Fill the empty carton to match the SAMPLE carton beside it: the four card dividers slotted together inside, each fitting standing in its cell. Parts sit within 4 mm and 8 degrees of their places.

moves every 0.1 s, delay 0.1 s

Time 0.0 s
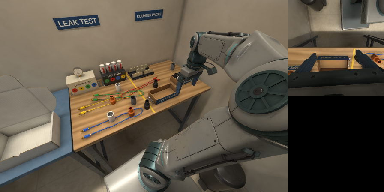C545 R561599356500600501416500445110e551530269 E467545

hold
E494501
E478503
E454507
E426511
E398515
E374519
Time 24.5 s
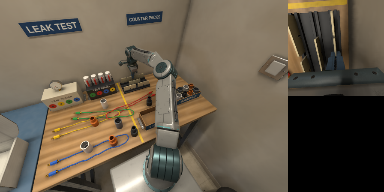C546 R482642437496600508459491591003e531578359 E474546

R515467464499500500500
R519477455498500499500
R521488450
R522493448498500499500
R523498447
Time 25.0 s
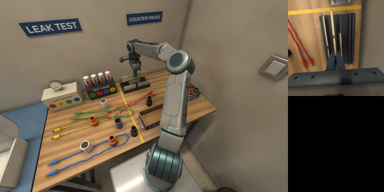C546 R489628419497600507459492591003e544560345 E474546

R522500447498500500500
R522501447498500500500
R523500447497500499500
R523501447
R522501447
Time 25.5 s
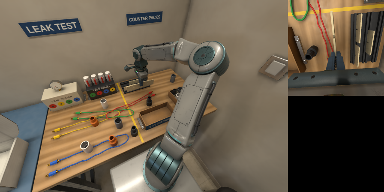C546 R502627388499600504459495591003e558542318 E474546

R522500447498500500500
R522500448497500499500
R522501448e508487450
R522501449e515493451
R521500452498499500500e520500456
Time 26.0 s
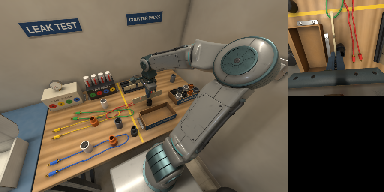C546 R513627363499600502459498591003e561534297 E474546

R518499459e522505463
R513499469e519507473
R509499479499500499500e515506482
R505500489e508504492
Re503501497
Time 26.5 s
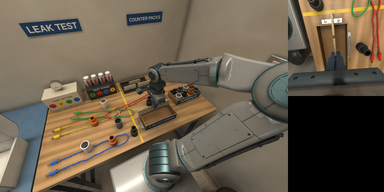C546 R521627344500600501458499591003e570536279 E474546

hold
hold
hold
hold
R506505503
R513511505
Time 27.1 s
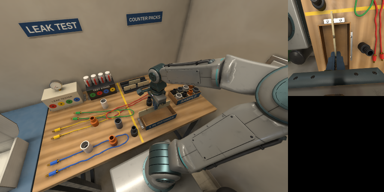C546 R521627343500600500458500591003e571536278 E474546

R515515506
R512517505e502502506
R506516502500500500500
R502514501
R500514500
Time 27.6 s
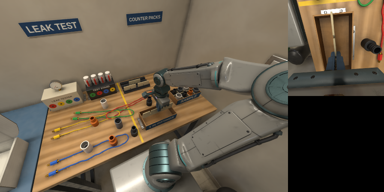C546 R527635345500600500458500591003e571537281 E474546

R500517500
R500519500e497500511
R500519500e498500512
R500517500e498500511
R500514500
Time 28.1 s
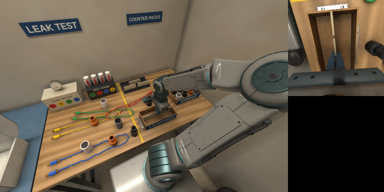C546 R527645345500600500458500591003e569536286 E474546

R500508500
R500503500500500500513
R500501500
hold
hold
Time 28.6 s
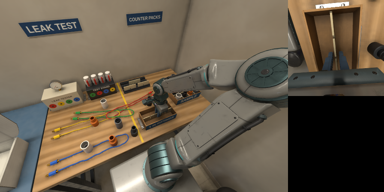C546 R527648345500600500458500591016e568536289 E474546

R500500500
hold
hold
hold
hold
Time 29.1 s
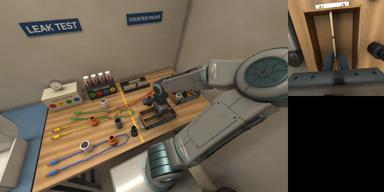C546 R527648345500600500458500591016e568536289 E474546

hold
R500489500
R500477500
R498465503e506500481
R494461508500500500503e505501487
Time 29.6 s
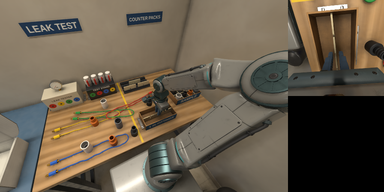C546 R527641346500600500458500591016e569536286 E474546

R486469522e493497508
R477481535e481494529
R471492543e476496542
R471497544e480502546
R471499544e485507548
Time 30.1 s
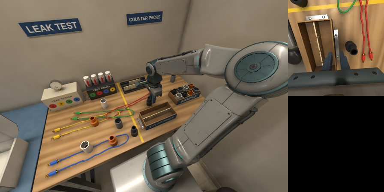C546 R517630361500600500458501591019e564534293 E474546

R471499544501501501504e488512548
R471499544e489516547
R472499544
R472500544
R471500544501500500503
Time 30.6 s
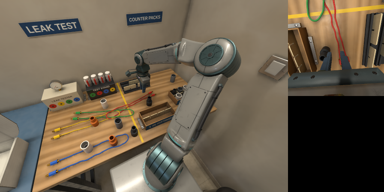C546 R502629384500600500459500591023e556541318 E474546

R471499544
R472499543
R475499539
R478500533
R484500525
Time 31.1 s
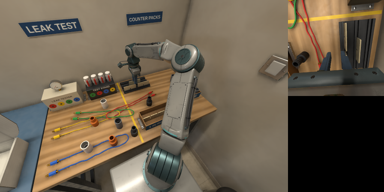C546 R488629406500600500459500591026e545553339 E474546

R489500517500500500503
R495499509
hold
hold
hold
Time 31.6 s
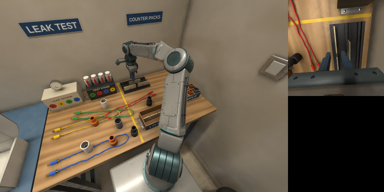C546 R484629412500600500459500591029e540559345 E474546

hold
hold
R500512500
R500524500
R501533500
R501534500
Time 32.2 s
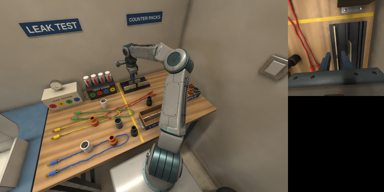C546 R484634412500600500459500591029e540560346 E474546

R500529500
R500521499
R500510500
R500503500
hold
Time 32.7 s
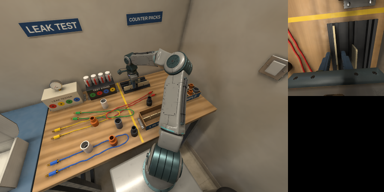C546 R484647412500600500459500591029e541565350 E474546

hold
R500500500500500500471
R500500500
hold
hold
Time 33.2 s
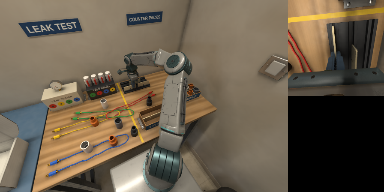C546 R484647412500600500459500591003e541565350 E474546

R500498500
R500488500
R501476499500499500500
R504463494500496500500
R508458488500491500500
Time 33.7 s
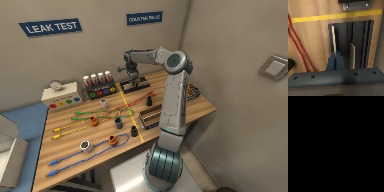C546 R484640412500600500458500591003e541563348 E474546

R512465480500486500500
R515477476500483500500
R516488475500482500500
R516495475499481500500
R516499475499481500500
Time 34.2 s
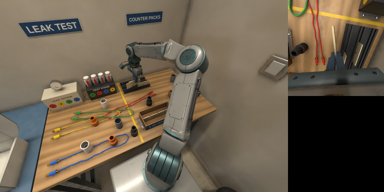C546 R491627401500600501435499576003e549553338 E474546

R516500475500481500500
R516500474500481500500
R516500474499481499500
R516500475499481499500
R516500475500481500500
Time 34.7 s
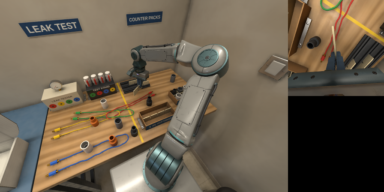C546 R499627387500600500412500548003e559549327 E474546

R517500475500481500500
R517500475499481500500e523502482
R516500475499482500500e523504483
R516501475500482500500e523504482
R516500474500481500500
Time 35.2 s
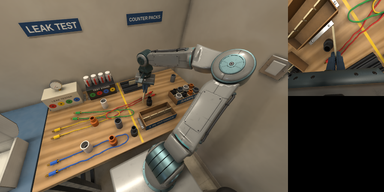C546 R508626374500600500401500516003e571549317 E474546

R516500475499481500500
R516500475499481500500
R516500475500481499500e523510483
R516500475500481500500
R516501476499482500500
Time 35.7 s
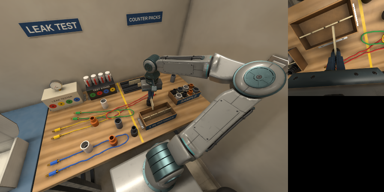C546 R516627361500600501402500481003e583552307 E474546

R515505478499484500500
R512509481500486499500e518514489
R507514488500491500500
R503516496
R500511500
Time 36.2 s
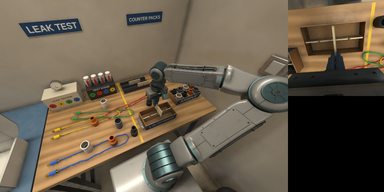C546 R522631351500600500409500458003e593559300 E474546

hold
hold
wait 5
R500505499
R501511497
R501512497
